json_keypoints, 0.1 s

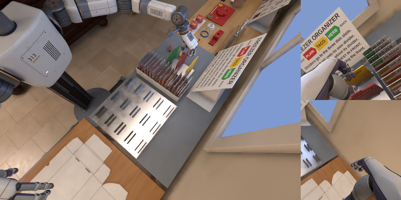R 449 -401 465, 0 0 -100, 100 0 0, 96, tips 15 -12 123, 21 106 124, 4 106 125, -13 107 122, -28 104 102. L 729 393 211, 0 0 -100, -95 31 0, 16, tips 15 -32 124, 24 -62 125, 6 -62 125, -10 -40 66, -22 -39 59. Base. Camera 730 -208 906, -12 33 -94, 93 37 1
{"right": {"points": [449.3, -401.3, 584.6, 391.3, -401.2, 464.6, 507.3, -401.2, 464.6], "thumb": [14.9, -12.0, 123.1], "index": [21.1, 105.7, 124.2], "middle": [3.9, 106.3, 125.3], "ring": [-12.5, 106.7, 121.6], "little": [-28.1, 104.4, 102.2]}, "left": {"points": [728.6, 393.2, 331.0, 712.2, 398.5, 211.0, 746.0, 387.5, 211.1], "thumb": [15.1, -31.5, 124.0], "index": [24.2, -62.3, 125.4], "middle": [6.0, -61.8, 125.0], "ring": [-9.8, -40.2, 65.8], "little": [-21.5, -39.5, 59.3]}, "base": [0.0, 0.0, 0.000]}

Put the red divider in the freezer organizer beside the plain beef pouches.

{"right": {"points": [449.8, -401.0, 584.9, 391.8, -401.1, 464.9, 507.8, -401.0, 464.9]}, "left": {"points": [719.3, 416.3, 325.0, 702.6, 421.6, 205.0, 736.2, 410.6, 205.1], "thumb": [15.2, -31.6, 124.0], "index": [24.2, -62.2, 125.4], "middle": [6.0, -61.7, 124.9], "ring": [-9.9, -40.3, 65.1], "little": [-21.3, -39.5, 59.3]}}
